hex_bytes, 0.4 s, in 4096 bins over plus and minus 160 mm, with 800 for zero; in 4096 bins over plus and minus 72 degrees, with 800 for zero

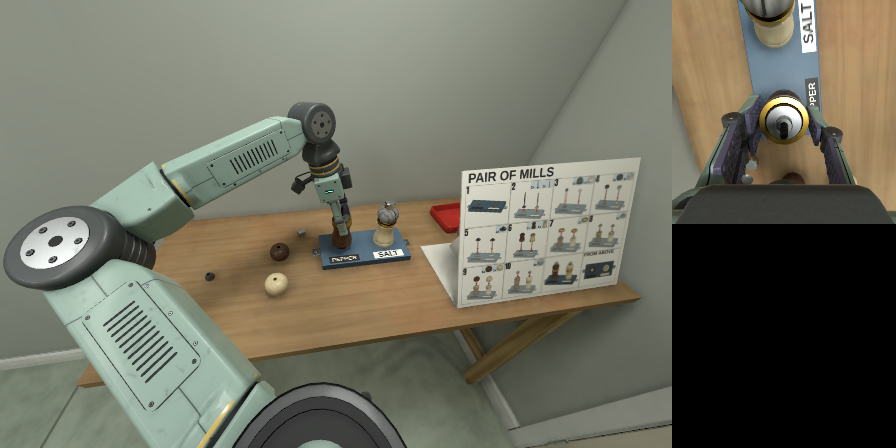R 15 370 432, 25 97 1, 2 0 -100, 49. Base. Head -9 41. Camera 1338, 0 66 75, 100 0 0

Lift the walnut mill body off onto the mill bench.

90E80D3DD7FF800806B48800800800800800
